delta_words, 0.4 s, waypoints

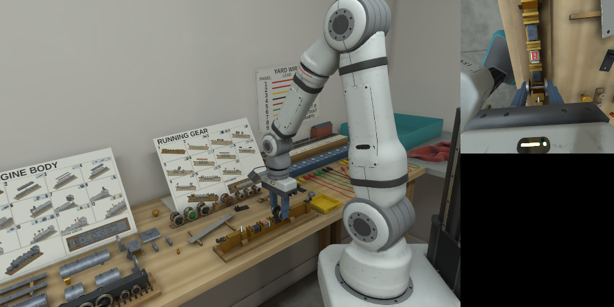R 113 486 813, 0 100 0, -54 0 84, 38. Base. Camera 1403, -3 33 94, 100 9 0

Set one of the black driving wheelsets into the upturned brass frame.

R left 1 down 11 away 1 tipaway 0 close 37 B501500500
